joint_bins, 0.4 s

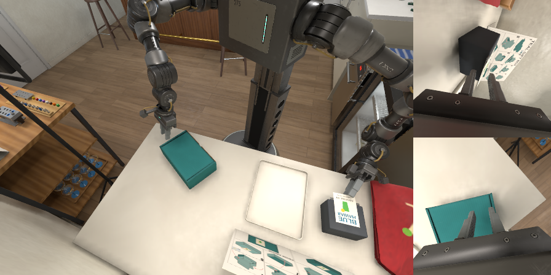R joints 98 0 -125 84 -55 -4 -1, 591 -48 179, 27 -1 -96, -7 -100 0, 30. L joints -50 59 -33 80 69 14 -7, 210 631 80, 96 13 -25, 23 15 96, 28. Torso joints 877. Base. Camera 754 509 852, -34 -49 -80, -75 65 -8

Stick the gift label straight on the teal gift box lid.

128 128 128 127 128 128 128 70 130 128 128 128 126 127 128 65 128 128 128 128
